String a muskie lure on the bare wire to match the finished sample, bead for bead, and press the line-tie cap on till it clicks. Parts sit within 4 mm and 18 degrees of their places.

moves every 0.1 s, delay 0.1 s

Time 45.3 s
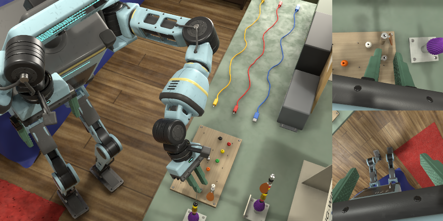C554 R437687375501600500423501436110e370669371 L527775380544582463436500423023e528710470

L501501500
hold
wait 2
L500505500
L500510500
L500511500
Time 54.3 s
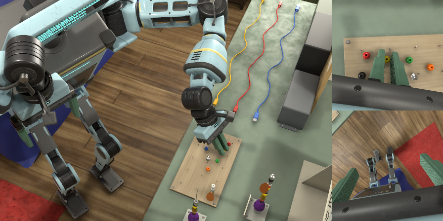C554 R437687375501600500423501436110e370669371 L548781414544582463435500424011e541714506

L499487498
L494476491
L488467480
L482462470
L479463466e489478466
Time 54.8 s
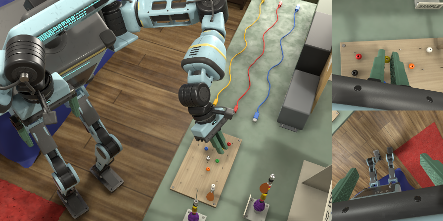C554 R437687375500600500423501436110e370669371 L545770408544582463435500424011e539709502

L478463464e486477463
L478464464e485480465
L477465464e483483464
L478465464e481484466
L478465463e478484466
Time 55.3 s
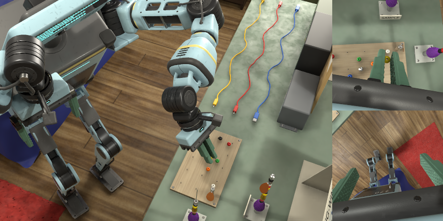C554 R437687375500600500423501436110e370669371 L532750389544582463435500424011e532699484

L478464463
L478465464
L480468465
L484471467499499500500
L489476470
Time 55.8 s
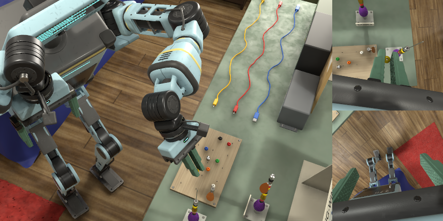C554 R437687375500600500423501436110e370669371 L521732370544582463435500424011e518692465

L495482475
L499487478
L501493484
hold
hold
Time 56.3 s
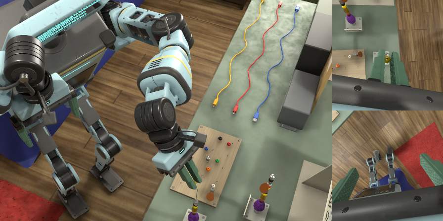C554 R437687375500600500423501436110e370669371 L519725358544582463436500423011e506691454

hold
hold
L504501495
L508502492
L506505493
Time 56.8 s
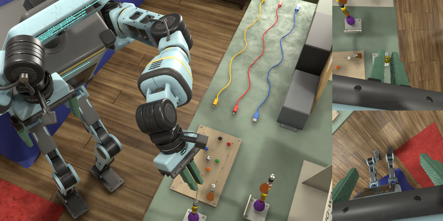C554 R437687375501600500423501436110e370669371 L520725357544582463436500423011e506692453

L503506497
L501509500
L500513500
L500525500
L500536500
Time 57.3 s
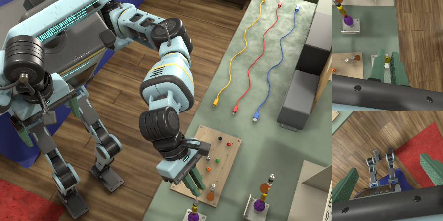C554 R437687375501600500423501436110e370669371 L521730356544582463436500423011e506694452

L500535500
L500526500
L500513501
hold
L500500500
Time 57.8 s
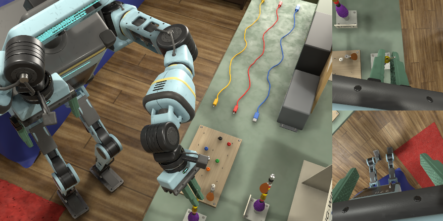C554 R437687375501600500423501436110e370669371 L521744356544582463436500423011e510700452

hold
L500500500500500500511
hold
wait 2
L499499501
L495497505
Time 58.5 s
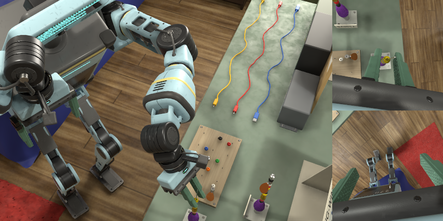C554 R437687375501600500423501436110e370669371 L521744356544582463436500423022e510700452

L489494512500499500500
L486493526501498500500e510484518
L488496537501496500500e515482526
L497502537500491500500
L507509531500486500500
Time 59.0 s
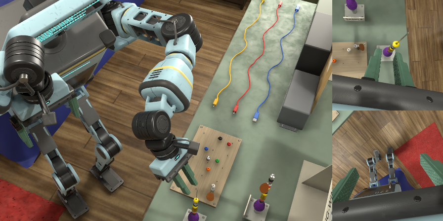C554 R437687375501600501423501436110e370669371 L516741366545582464438500421022e514694459

L516516530501484501500
L522521533501485501500
L526522535501485500500
L526522536501485500500
L526523536500486500500e515506519
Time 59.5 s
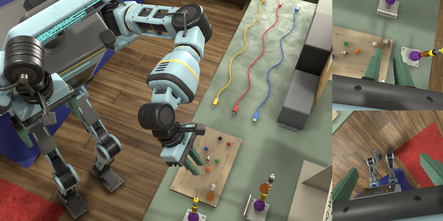C554 R437687375501600501423501436110e370669371 L524748382552582476459500409022e521695468

L525523535500486500500e514505520
L525522535500486500500
L525522535501486500500
L526523536501485500500
L525521534500485500500
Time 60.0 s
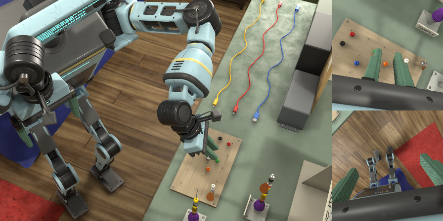C554 R437687375501600500423501436110e370669371 L538760401557582491484500401022e530699478

L521519529500485500500
L517516524500485500500e504505507
L516516521501488500500
L515516518501494500500
L513516515500497500500
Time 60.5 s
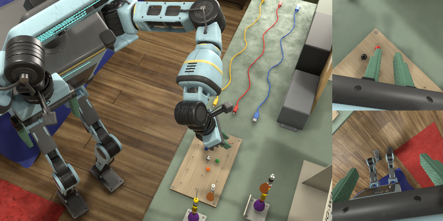C554 R437687375500600500423501436110e370669371 L550772417557582508514500401022e534704485

L510514510500498500500
L506508505
hold
hold
hold
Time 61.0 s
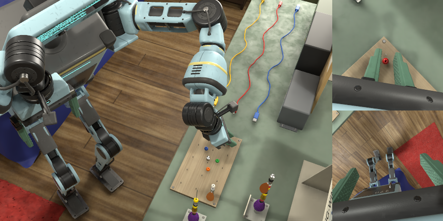C554 R437687375501600500423501436110e370669371 L555777422557582510517500401022e536707488

L499504500
L498509500
L498511500
L499508500
L500504500
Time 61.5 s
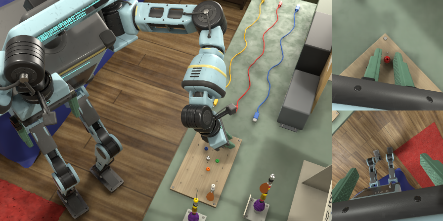C554 R437687375501600500423501436110e370669371 L554781422557582510517500401022e536709487

hold
hold
L500500500500500500486
hold
hold
hold
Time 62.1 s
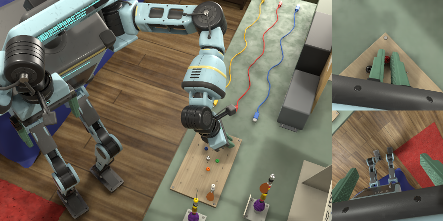C554 R437687375501600500423501436110e370669371 L554781422557582510517500401012e536709487

L500498500
L499492499500500500496
L498483496500501500500
L492474486500502500500
L486469477500503500500
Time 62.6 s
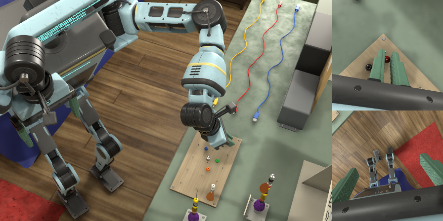C554 R437687375500600500423501436110e370669371 L554776421557582509516500401011e536708487

L484471474500509500500e491484487
L485475474500515500500e493485494
L483476473500517500500e493487493
L480473469500517500500e491487490
L479470465499516500500e489488485
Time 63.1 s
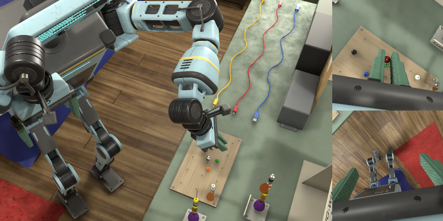C554 R437687375500600500423501436110e370669371 L545762407557582497494500400011e531700482

L479471465500515500500e487488483
L479470464500514500500
L478470465499514500500
L478471465499514500500
L478471465500514500500
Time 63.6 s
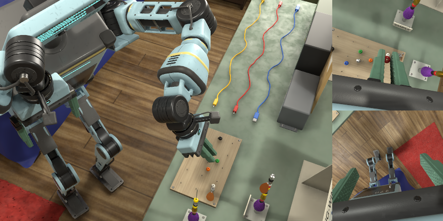C554 R437687375500600500423501436110e370669371 L534747390555582483470500405011e524694473

L479471465500515500500
L479471466499515500500
L483476471499515500500
L488481476499514500500
L491484476500510500500
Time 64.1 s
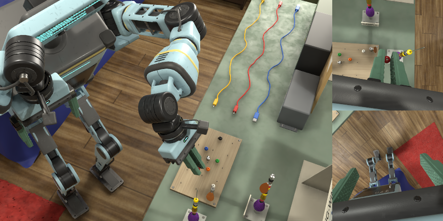C554 R437687375501600500423501436110e370669371 L522732372548582469445500417011e516691463

L493485475500505500500
L496487476
L499491481499502500500
L501495490
hold
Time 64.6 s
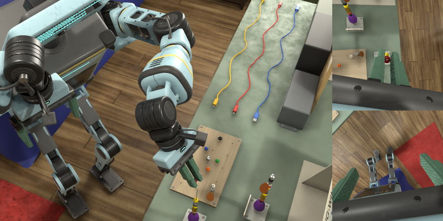C554 R437687375501600500423501436110e370669371 L519725359544582463436500423011e507691455

hold
hold
L502501494
L505503490
L504505491
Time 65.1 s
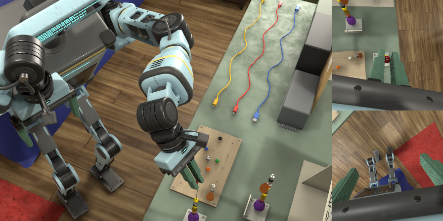C554 R437687375501600500423501436110e370669371 L520725358543582463436499423011e506692454

L503505495500500499500
L502507499
L500511500
L500521500
L500530500
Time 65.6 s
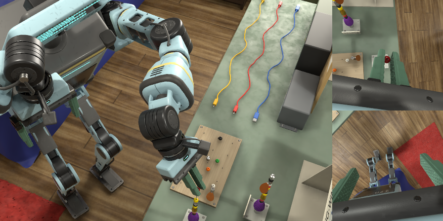C554 R437687375501600500423501436110e370669371 L521728356544582463436500423011e506694452

L500529500e506508500
L500523500
L500512500
L500505500
hold
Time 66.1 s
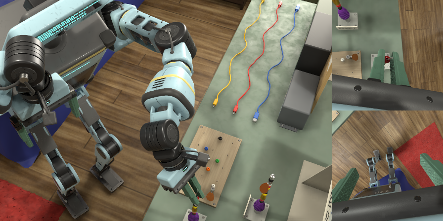C554 R437687375501600500423501436110e370669371 L521741355544582463436500423011e508698452

hold
L500499501500500500511
hold
hold
hold
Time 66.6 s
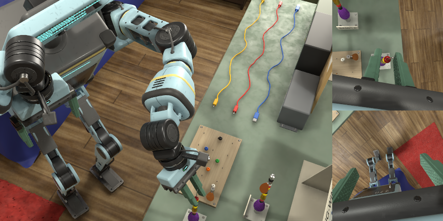C554 R437687375501600500423501436110e370669371 L521741356544582463436500423022e509698452

L499500500
L494497505500501500500
L489495512
L487496522500502500500
L488503530501504500500
L498512529500509500500
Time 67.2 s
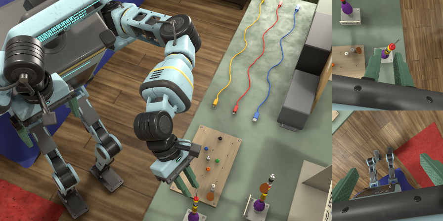C554 R437687375501600500423501436110e370669371 L517739361544582462434500425022e512695456

L510522524500514501500
L520531521501515501500
L525535521501514500500
L526537521500514500500e525519533
L525535520500514500500
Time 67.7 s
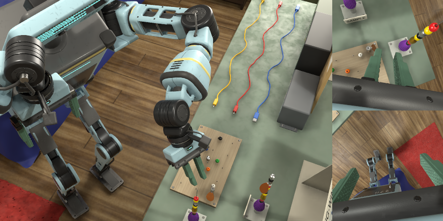C554 R437687375501600500423501436110e370669371 L525754375533582453418501443022e527701473

L522533518500515500500
L518530514500514500500
L516529510500510500500
L513528507500505500500
L509524503500503501500
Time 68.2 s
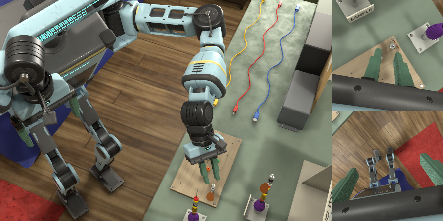C554 R437687375501600500423501436110e370669371 L534769382522582447407501463022e536711486

L505519499500502501500
L503511499500501500500
hold
hold
hold
L500504499e499497498
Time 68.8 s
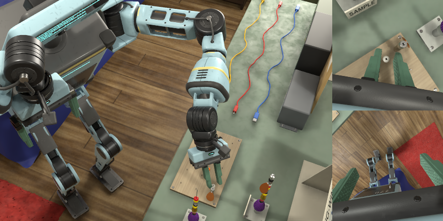C554 R437687375501600500423501436110e370669371 L537777383520582446406500466022e537716487

L501509499e500502499
L501510500e500504499
L500508500
L500502499
hold
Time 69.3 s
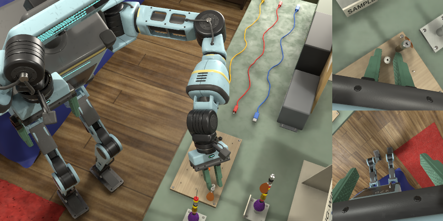C554 R437687375501600500423501436110e370669371 L538781383520582446406500466022e537717486

hold
L500500500500500500486
hold
hold
hold
L499499501
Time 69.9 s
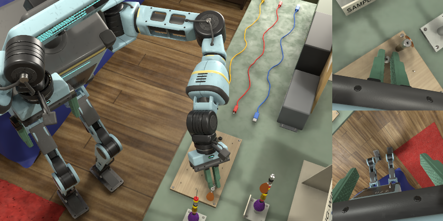C554 R437687375501600500423501436110e370669371 L537781383520582446406500466012e537717486

L498492502500500500496
L497481502500499500500
L491468502500497500500
L485457501500494500500
L482454496500491500500e492474492
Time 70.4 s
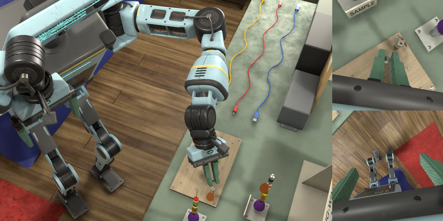C554 R437687375500600500423501436110e370669371 L535774384521582446407500464011e537714487

L481455489500489500500e487471483
L481457482501487500500e482472474
L482459478501485500500e478476467
L482460474500484500500e473477463
L483463473500485500500
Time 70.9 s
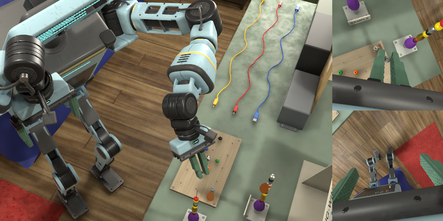C554 R437687375500600500423501436110e370669371 L526752378530582451415500447011e529700477

L486466475500486500500
L489469477500487500500
L494472478500491499500
L497474479500495499500
L500478483499497500500
